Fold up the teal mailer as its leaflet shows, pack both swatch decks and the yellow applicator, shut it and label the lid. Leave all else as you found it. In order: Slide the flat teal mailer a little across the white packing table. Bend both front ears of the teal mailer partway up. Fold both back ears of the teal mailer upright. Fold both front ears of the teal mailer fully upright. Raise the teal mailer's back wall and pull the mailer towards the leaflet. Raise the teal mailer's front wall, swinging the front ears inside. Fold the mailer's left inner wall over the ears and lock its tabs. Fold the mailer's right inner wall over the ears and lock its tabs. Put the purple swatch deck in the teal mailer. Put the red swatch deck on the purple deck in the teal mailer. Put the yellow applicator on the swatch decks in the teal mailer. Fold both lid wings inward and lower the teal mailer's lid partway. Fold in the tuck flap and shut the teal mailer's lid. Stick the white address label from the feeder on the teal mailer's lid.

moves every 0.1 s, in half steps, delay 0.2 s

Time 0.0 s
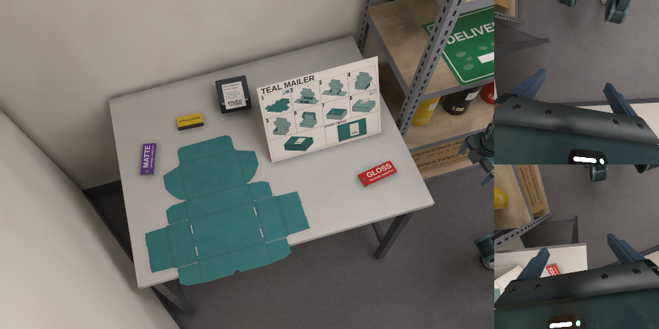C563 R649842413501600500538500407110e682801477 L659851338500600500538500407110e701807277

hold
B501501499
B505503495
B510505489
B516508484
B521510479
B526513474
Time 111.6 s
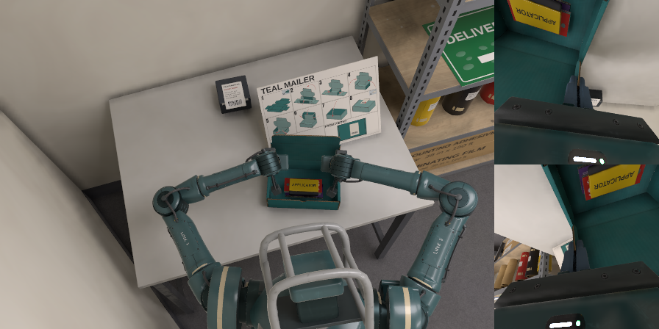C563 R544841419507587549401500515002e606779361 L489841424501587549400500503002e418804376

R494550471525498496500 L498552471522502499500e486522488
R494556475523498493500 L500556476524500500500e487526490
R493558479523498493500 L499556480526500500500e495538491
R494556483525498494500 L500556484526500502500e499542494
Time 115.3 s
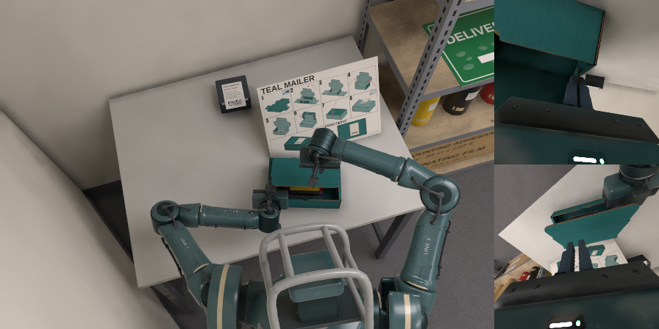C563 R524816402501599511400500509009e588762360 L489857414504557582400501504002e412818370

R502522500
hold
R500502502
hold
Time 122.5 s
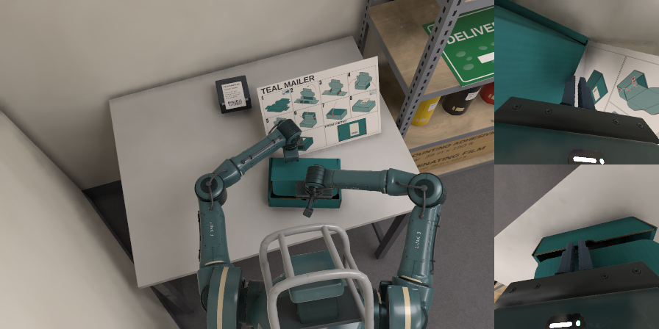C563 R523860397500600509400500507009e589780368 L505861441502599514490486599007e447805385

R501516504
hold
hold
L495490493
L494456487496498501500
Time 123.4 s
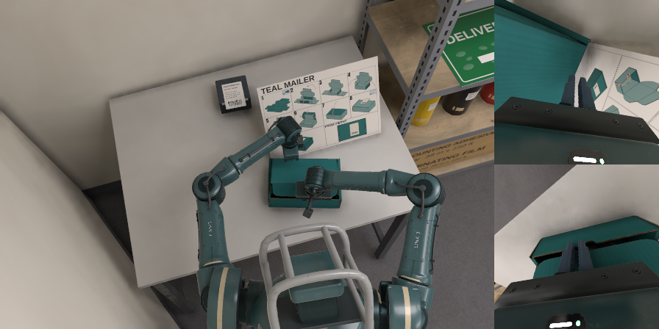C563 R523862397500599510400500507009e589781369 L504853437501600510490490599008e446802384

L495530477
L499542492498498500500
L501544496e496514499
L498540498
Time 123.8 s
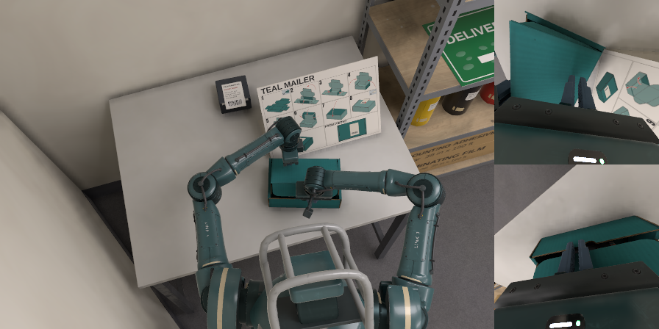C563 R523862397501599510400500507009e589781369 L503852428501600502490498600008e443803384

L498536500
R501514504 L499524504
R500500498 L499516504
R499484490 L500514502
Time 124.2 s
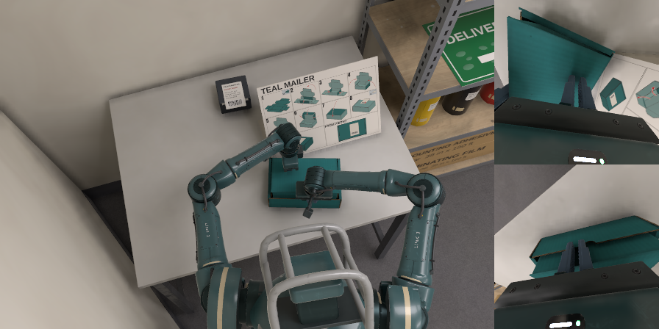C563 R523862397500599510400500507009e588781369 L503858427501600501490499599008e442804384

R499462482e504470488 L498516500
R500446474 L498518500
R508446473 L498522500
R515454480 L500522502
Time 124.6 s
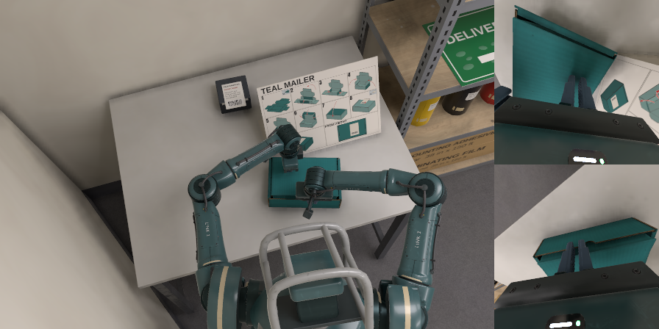C563 R523858395500600510400500508009e589778367 L503861427501600501490499599008e442806384

R512474490 L500518502
hold
hold
hold
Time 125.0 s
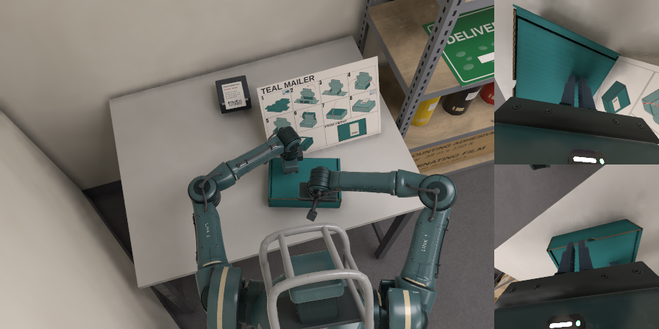C563 R525848390500599510400499508009e593773364 L503862427500600501490499599008e442806384

R502502502
L499516504500500500522
L499504504
L497488504
L498464502
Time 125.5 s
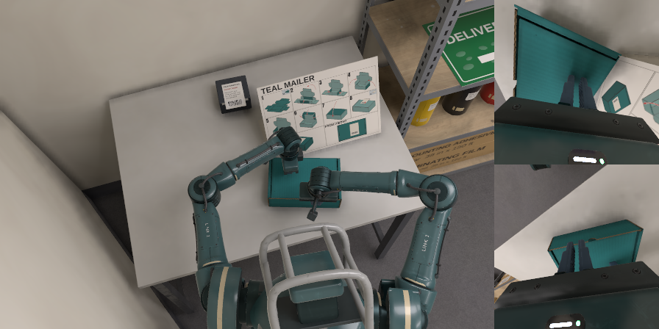C563 R526849390500600510400500508009e593773364 L504862427500600501490499599021e442806384

L493446507504500501500
L460460539528498504500
L422486573551494510500e436480484
L404498589561492511500e423486476
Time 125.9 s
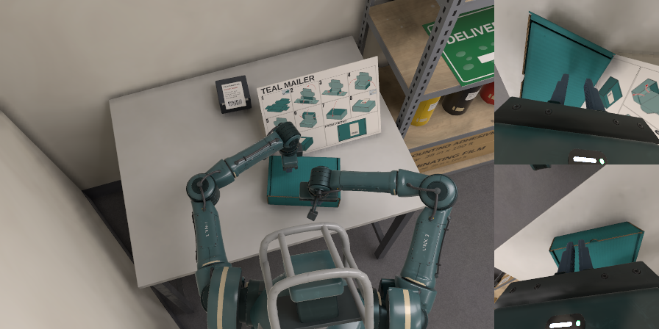C563 R526849390500600510400499508009e593773364 L500854431499600509489490599030e439802383

L404498591563492511500e429498475
R500500500 L413496596565492512500e443506477
L420492603565492512500e462512484
L431488609563492511500e481518493
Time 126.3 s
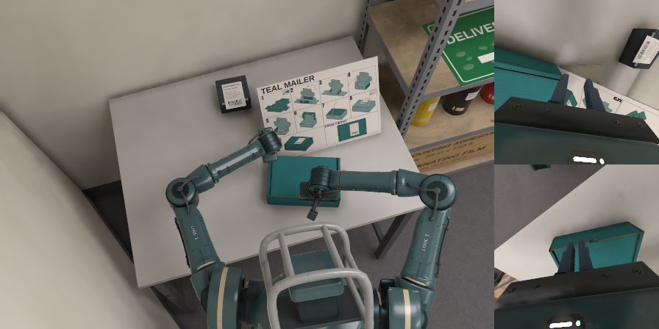C563 R526848391500600510400500508009e593773364 L482853448490587548486451586030e427801380

Re500500500 L437486612563492511500e496524497
L441486611561494511500e510532503
L447486599555494510500e519536507
L466492564538496506500e517528507
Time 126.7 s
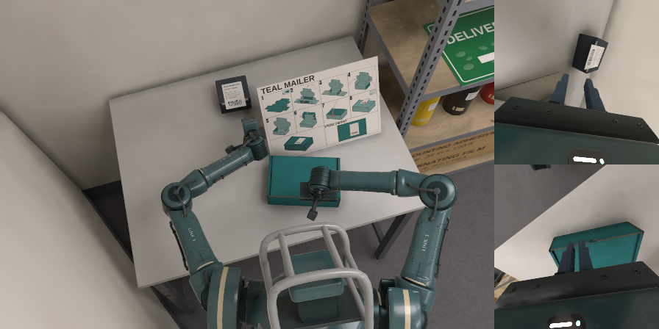C563 R526848391500600510400500508009e593773364 L465850474479551584489414549030e423806378

L488498529518498503500
hold
L500500502
hold
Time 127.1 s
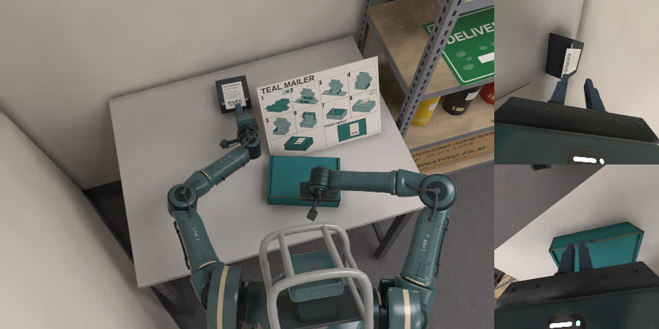C563 R526849391500600510400500508009e593773364 L461849482476535591491406534030e425810379

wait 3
L491542519500508500500
L484580538502514500500
L483576548500510500500
L488544553
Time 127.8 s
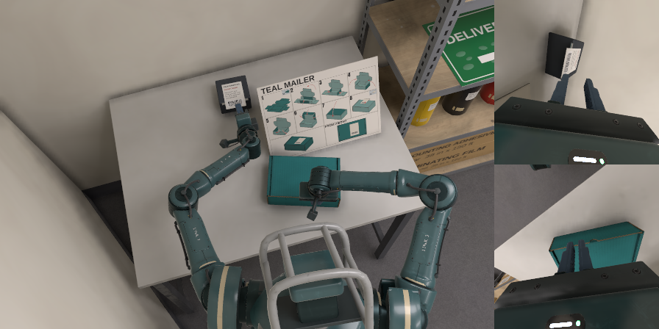C563 R526849390500600510400500508009e593773364 L459854485479535591493406534030e427815379

L490518553
L491510547
L496502530
hold
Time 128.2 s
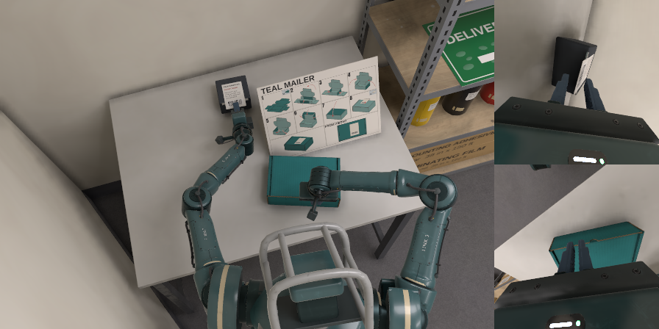C563 R526849391500600510400500508009e593773364 L456863496482534592494406534030e438820381

hold
hold
R498490538498500500527 L500500500500500498470
R495482576494500499500 L500498500
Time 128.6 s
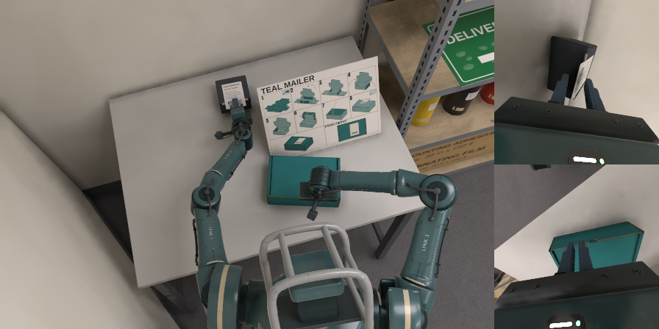C563 R526849391500600510400500508009e593773364 L456863499482534592494406534030e440820382

R493478590494502499500 L500488500500502500500
R493478588494502499500 L500470500
R493476588494500501500e451516519 L499444496e476462500
R495480588494500501500 L501426492e468452499
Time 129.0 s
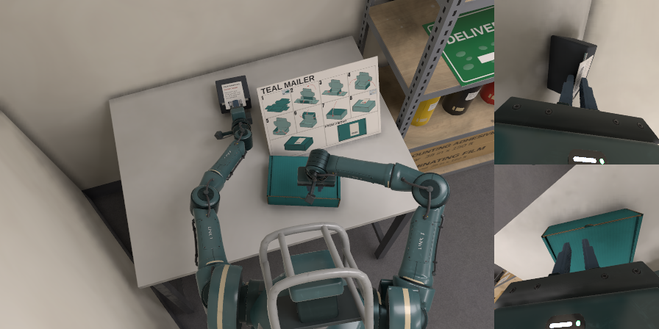C563 R525845403501600506400500508027e589776367 L456862499483535592493406534008e439820382

R495478588496502499500 L502414488502500500500e466448497
R494482582496502499500 L500418484
R496488554 L499448453502502500500
R499496520 L496488417502504500500
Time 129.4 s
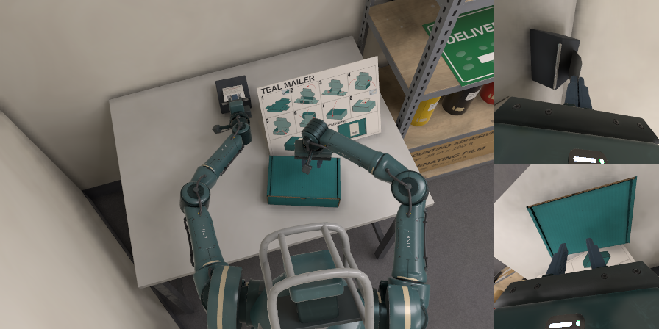C563 R523840425500600501400500509036e572782371 L457845497483534593493406533000e431808381

L493506394502506500500
L495510384502508500500e414496451
L495510382504508501500e423498448
L494510378504508499500e424502440
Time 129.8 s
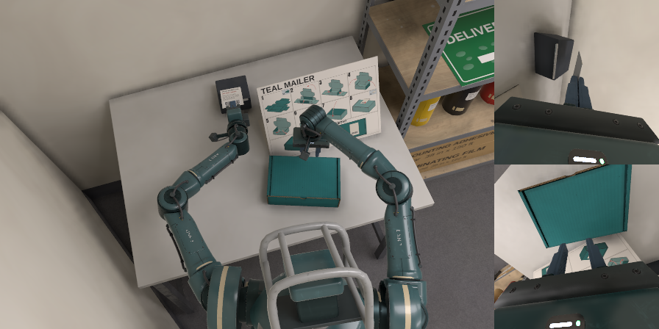C563 R523839429500600500400500509036e570783372 L456842481485533593495406532000e417806375

L492508379502506498500e432506439
L490504379502506500500e437504436
L499504383504508501500e450508442
L515504387504508501500e466506457
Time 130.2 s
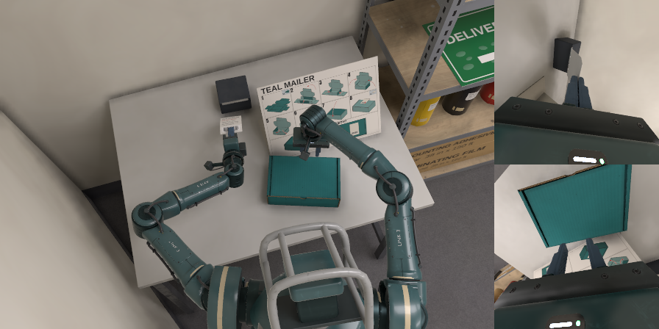C563 R523838429500600500400500509036e570783372 L454843452491530595496405530000e397806359

L549504404504508501500e497512493
L585502430504508501500e529514537
L611504448502508500500e561522568
L618502457502508500500e581520579
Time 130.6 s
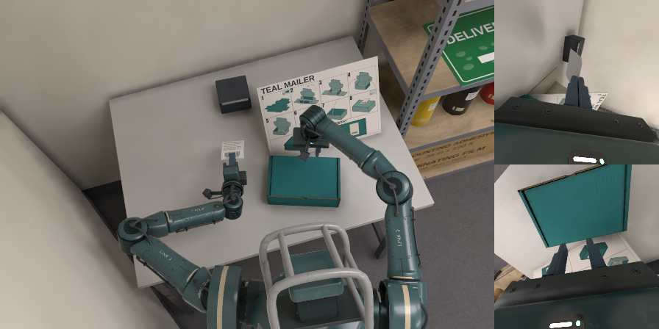C563 R523839429500600501400500509036e570783372 L459843432496528596498404528000e393808354

L615500458504506499500e592524576
L616500456504506499500e603528570
L618500457502508500500e610528561
L616500456502508500500e614524551
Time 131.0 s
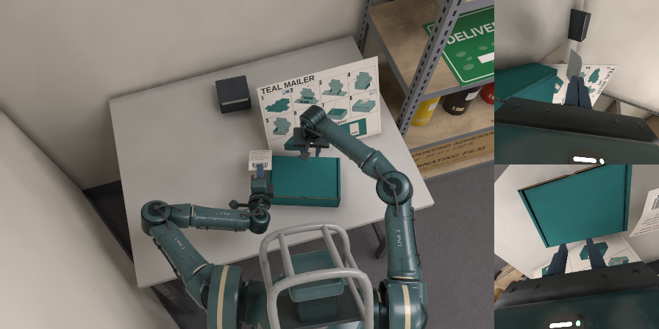C563 R523839429500600500400500509036e570783372 L483844422501525597500403525000e409812369

L613500458504508501500
L609500460504508501500
L581500470502506500500
L543500484
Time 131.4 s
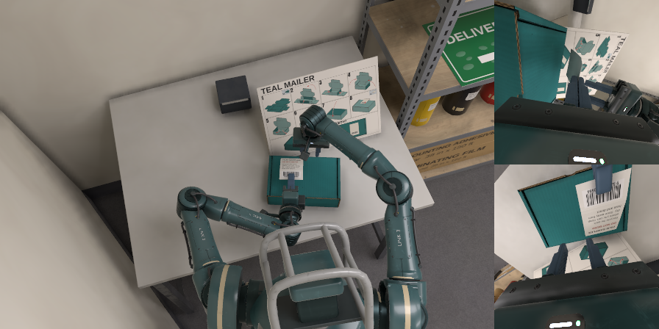C563 R523839429500600500400500509036e570783372 L508844412507523597501403523000e434818381

L513500496
hold
hold
R500516500498500500500 L508522501504500501500
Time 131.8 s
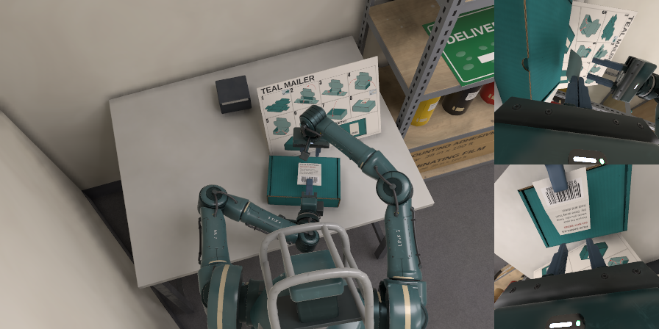C563 R523839429500600500400500509036e570783372 L519844408509522597502403522000e445821382

R500534500 L514542502508500499500e523518497
R500542500 L512546504508500499500
R502538500 L504540501
R500536500 L498536498504500501500
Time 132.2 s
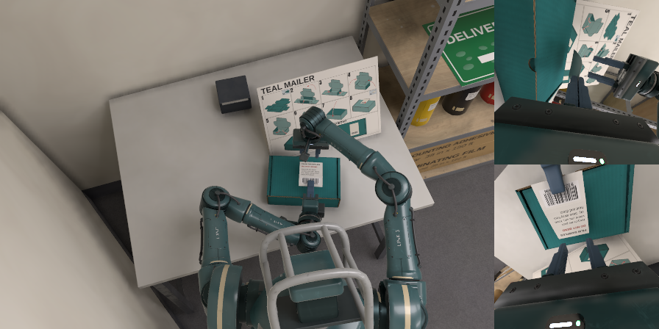C563 R523842429500600500400500509036e570785372 L521848408509519598502402519000e448823382

R500536500 L498532498504500499500
R500540500 L500526498
R500544498 L500520498
R500544498 L500512498
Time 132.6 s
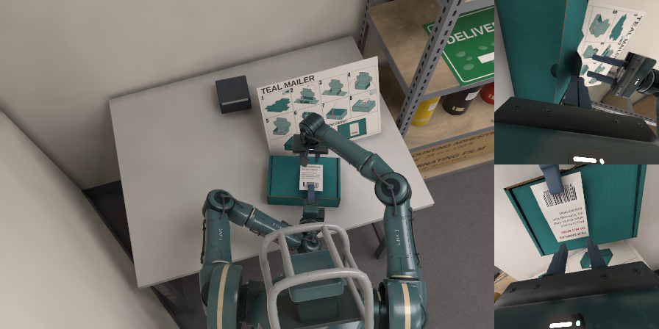C563 R523850429500600500400500509036e570789373 L521856408509516598501401516000e449827381

R500540500 L500504500
R500532500
R500524500
R500516500
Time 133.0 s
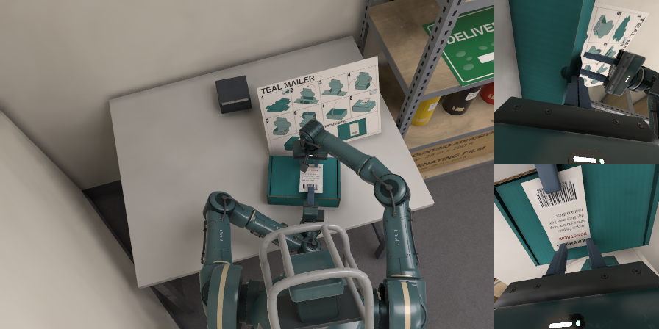C563 R523860429500600500400500509036e570793374 L521859408509515598501401515000e449829380

hold
hold
L500498500500500500514
R500514500 L500496500
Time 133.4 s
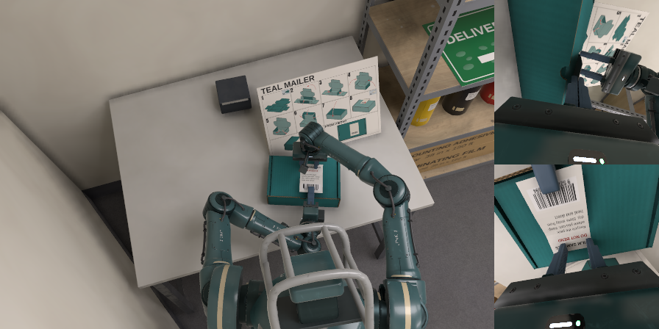C563 R523861429500600500400500509036e570794374 L521859408509515598502401515000e449829380

L500496500
L499496494
L498496475496500499500
R500510500 L492496460
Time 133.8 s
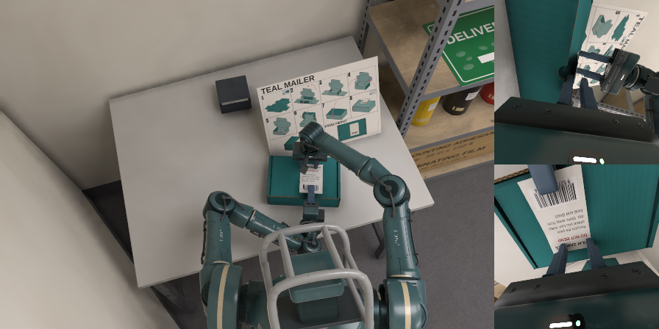C563 R523861429500600500400500509036e570794374 L521858408509515598502401515014e449829381

R499494496 L469494465496500499500e484496500
R498476486 L445492478496500499500e456486499
R496470461 L427490489496500501500e434478496
R494484443 L424490495496500501500
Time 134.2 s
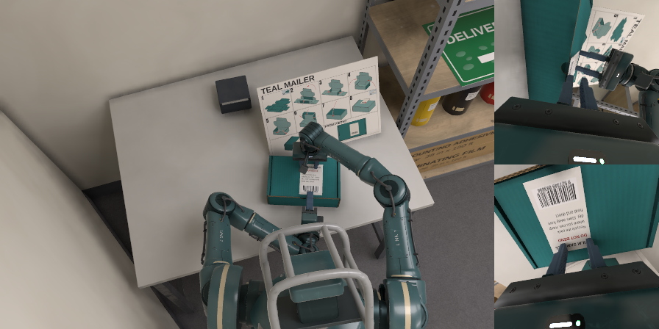C563 R523860428500600500400501509036e572792373 L517857401509518598501402518014e445828380

R497510455 L427488503
R499526480 L434488506
R499530492e502506500 L459494504
R501520496
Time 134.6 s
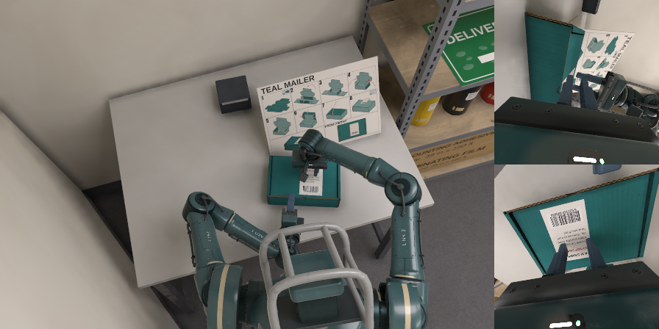C563 R522859419501600500400501509036e577789373 L501854400509521597502402520014e428823377

R499492494
R498472484
R497466463500500502500
R496482443 L500498500
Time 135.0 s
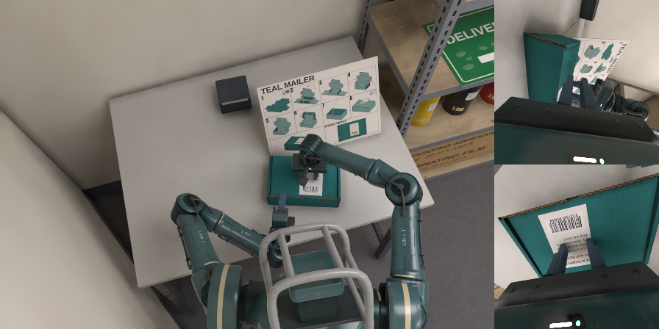C563 R522861418501600500400501509036e577789373 L497854400509520597502402520014e426822377

R495510455
R497528479
R499534494
R500528498
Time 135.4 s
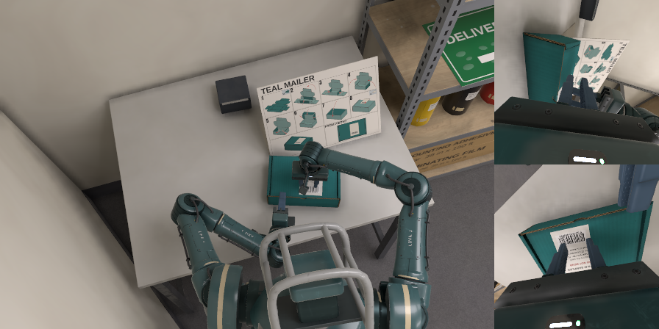C563 R521857409500600500400500509036e582785371 L497853400509520597502402520014e427822377

R500516498
R500512500
hold
hold
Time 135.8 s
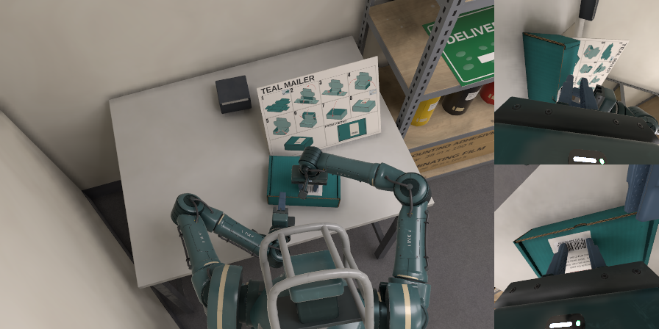C563 R521862408500600500400500509036e582787372 L497853400509520597502402520014e427822377

R502470498498500500524 L472494510494492499540
R509432495e514460486 L444488520492484499540e455478487
R532418487e538450477 L432482522492482501540e446470482
R558434474e563456471 L432482522490482501536e445472476
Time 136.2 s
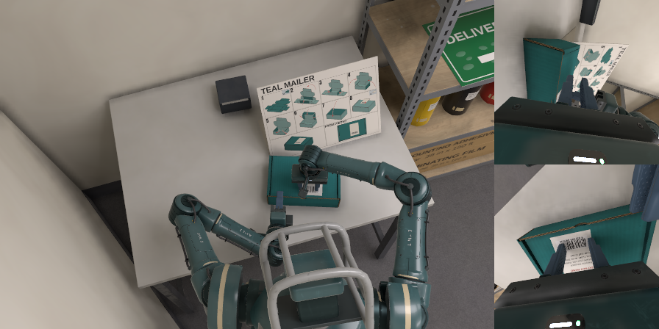C563 R522855408501600500400501509051e583783370 L492852403504523597500403523023e422820375

R575452469e578466465 L434484523490482499500e446474472
R582462464e583474460 L434486523492484499500e450474470
R584468462e584482454 L434486523492484501500
R580470463e576486453 L438484521492484501500
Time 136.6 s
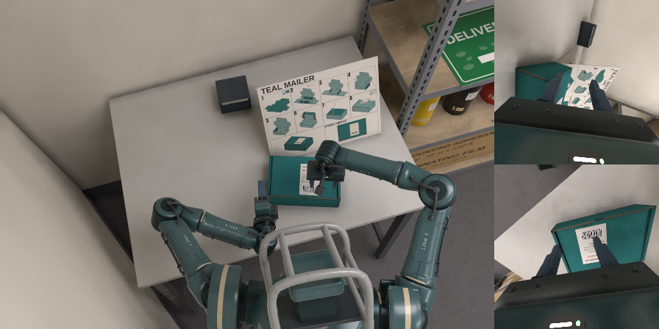C563 R534844402500600500400500509060e594776365 L479849407493529595497404529055e413816371

R552482477 L462490513494488499500
hold
L498502502
R498500502500500500500
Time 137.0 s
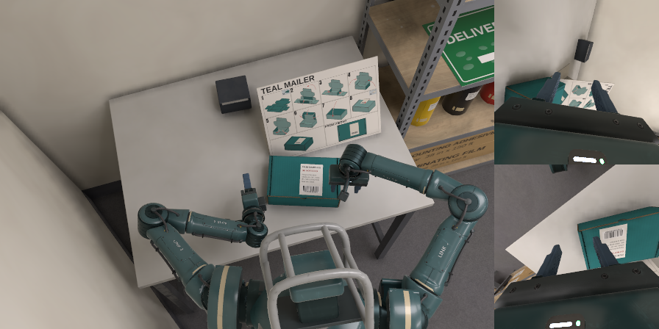C563 R547839396500600500400500509060e609773356 L468846410484534593494406534059e404811365

R500500500
hold
hold
hold
